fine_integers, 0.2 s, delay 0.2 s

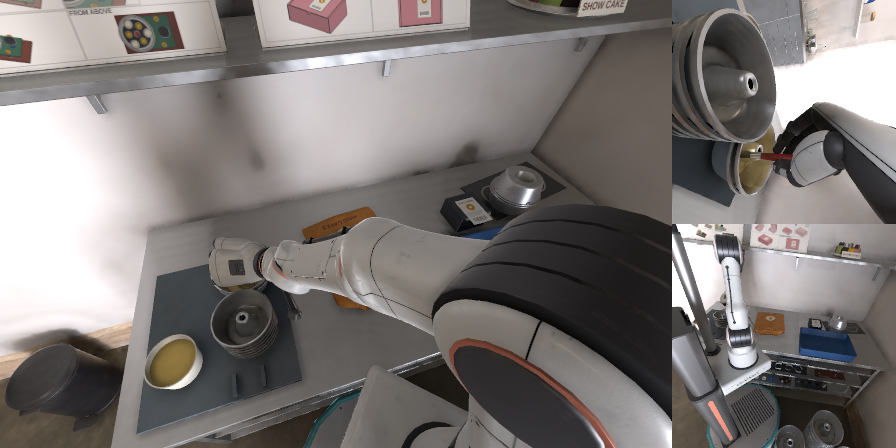R 254 590 1019, 53 47 -70, -63 78 5, 6, tips 21 53 176, 34 80 177, 10 81 180, -14 62 79, -31 60 72. Base. Head 26 50. Camera 9 192 1645, 58 28 -77, 44 -90 0
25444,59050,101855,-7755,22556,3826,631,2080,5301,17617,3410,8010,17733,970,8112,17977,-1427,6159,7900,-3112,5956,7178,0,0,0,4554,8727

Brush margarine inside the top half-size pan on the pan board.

23477,60286,103745,-7763,22553,3857,0,2477,7854,16667,3086,6667,17236,869,6720,17319,-1449,6192,7859,-3018,5889,7269,2,0,1,4551,8726
